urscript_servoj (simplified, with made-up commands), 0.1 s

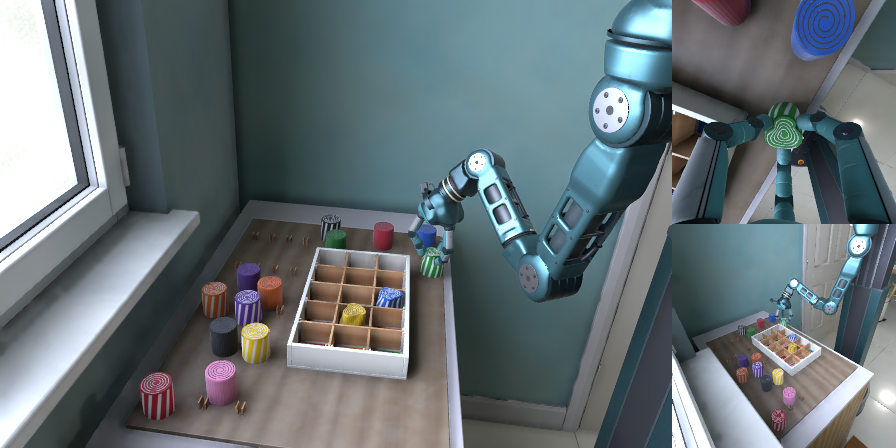R joints 62 9 115 33 -95 133, 314 -309 65, 4 -7 -100, -100 7 -4, 36, tips 0 -25 153, 23 13 153, -23 14 152. Torso joints 649. Base. Camera 396 817 707, 11 -88 -46, -99 -14 3
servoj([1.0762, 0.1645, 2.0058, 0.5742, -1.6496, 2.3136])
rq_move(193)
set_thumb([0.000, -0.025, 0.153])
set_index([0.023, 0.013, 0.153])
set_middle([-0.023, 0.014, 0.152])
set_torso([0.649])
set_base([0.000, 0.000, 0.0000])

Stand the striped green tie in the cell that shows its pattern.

rq_move(228)
set_thumb([0.000, -0.020, 0.151])
set_index([0.018, 0.011, 0.150])
set_middle([-0.019, 0.011, 0.151])
set_base([0.000, 0.000, 0.0006])
